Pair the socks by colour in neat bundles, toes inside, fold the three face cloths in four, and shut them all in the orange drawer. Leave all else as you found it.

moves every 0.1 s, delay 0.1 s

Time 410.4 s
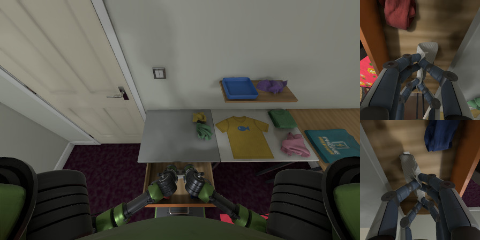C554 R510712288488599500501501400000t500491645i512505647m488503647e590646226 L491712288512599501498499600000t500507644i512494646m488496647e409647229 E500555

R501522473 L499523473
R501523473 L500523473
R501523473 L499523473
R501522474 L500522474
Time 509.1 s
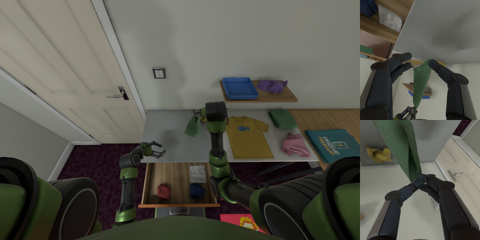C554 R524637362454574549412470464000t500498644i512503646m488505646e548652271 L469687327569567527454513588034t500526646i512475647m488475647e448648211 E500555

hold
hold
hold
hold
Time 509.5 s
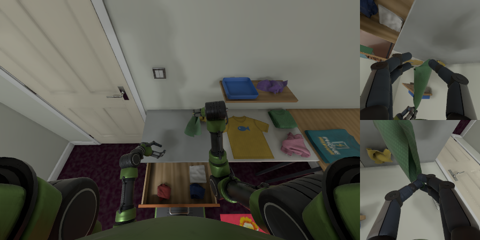C554 R524637362454574549412469464000t500498644i512503646m488505646e548652271 L469687327569567527454513588034t500526646i512475647m488475647e448648211 E500555

hold
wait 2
R500498498
hold
hold
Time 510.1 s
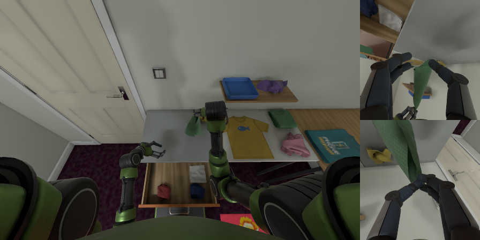C554 R524636362454574549412469464000t500498644i512503646m488505646e548652271 L469687327569567527454513588034t500526646i512475647m488475647e448648211 E500555

hold
hold
hold
hold
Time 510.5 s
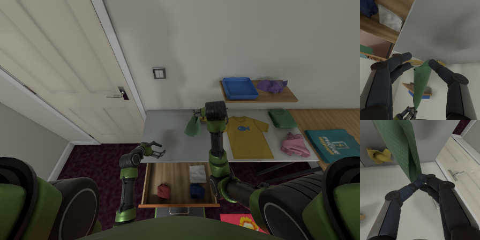C554 R524636362454574549412469464000t500498644i512503646m488505646e548652271 L469687327569567527454513588034t500526646i512475647m488475647e448648211 E500555

hold
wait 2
R500500500500502502500
R500500501500504504500
R500500502499506508500
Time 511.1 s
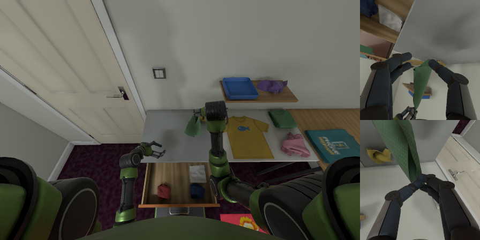C554 R524636362454574550412468466000t500498644i512503646m488505646e548652271 L469687327569567527454513588034t500526646i512475647m488475647e448648211 E500555

R499500502499509512500
R499500503499510514500
R499500503499512515500
R499500504498512516500
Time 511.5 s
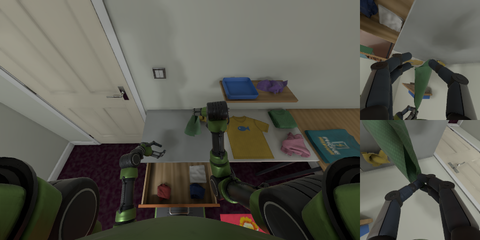C554 R524636364450568553413457474000t500498644i512503646m488505646e549652270 L469687327569567527454513588034t500526646i512475647m488475647e448648211 E500555

R498500504498512516500
R498500505498512516500
R498500504498512516500
R498500504498512516500
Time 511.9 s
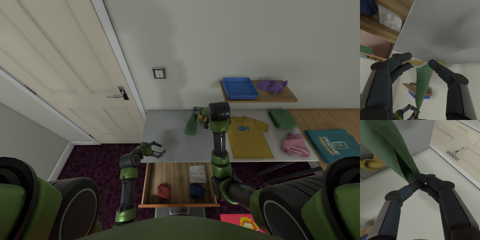C554 R523636366446559560421440488000t500498644i512503646m488505646e550652269 L469687327569567527454513588034t500526646i512475647m488475647e448648211 E500555

R498500504499512516500
R498500504499512516500
R498500503499511515500
R499500503499509512500
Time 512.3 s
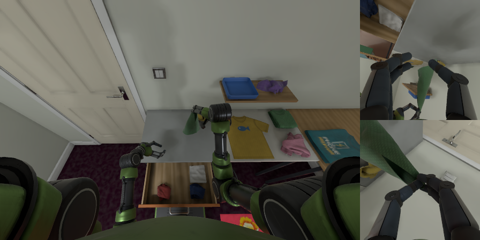C554 R522636368445550566432427498000t500498644i512503646m488505646e551653267 L469687327569567527454513588034t500526646i512475647m488475647e448648211 E500555

R499500502499507508500
R499500501499504505500
hold
hold
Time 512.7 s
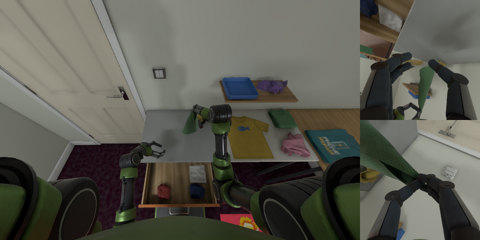C554 R522637369445547569437422503000t500498644i512503646m488505646e551653266 L469687327569567527454513588034t500526646i512475647m488475647e448648211 E500555

hold
hold
hold
hold
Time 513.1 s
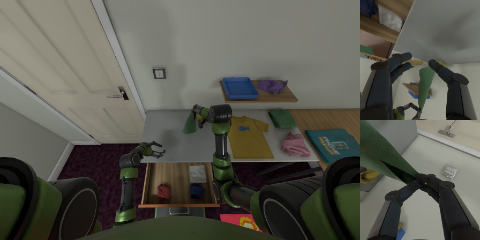C554 R522637368445547569438422503000t500498644i512503646m488505646e551653266 L469687327569567527454513588034t500526646i512475647m488475647e448648211 E500555

hold
hold
hold
hold
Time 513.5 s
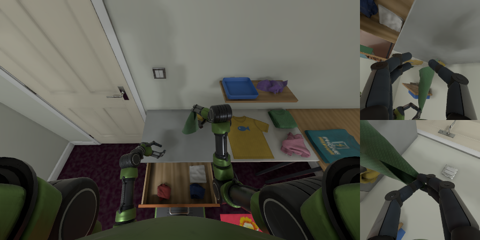C554 R522637368445547569438422503000t500498644i512503646m488505646e551653266 L469687327569567527454513588034t500526646i512475647m488475647e448648211 E500555

hold
hold
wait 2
R495499497501499498500
R488499496501497496500
